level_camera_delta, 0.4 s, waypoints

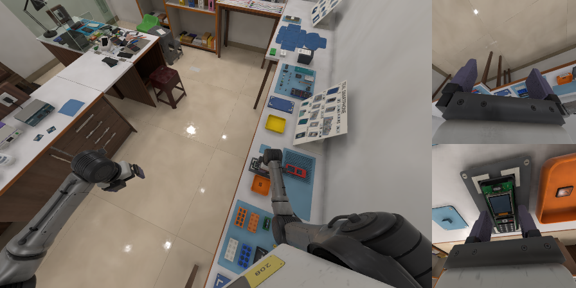R 290 856 276, 0 100 0, -38 0 -93, 52. L -341 561 125, 0 100 0, 88 0 48, 94. Base. Camera 889, 0 89 45, 100 0 0

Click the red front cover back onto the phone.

R558477493500500500514 L500500500
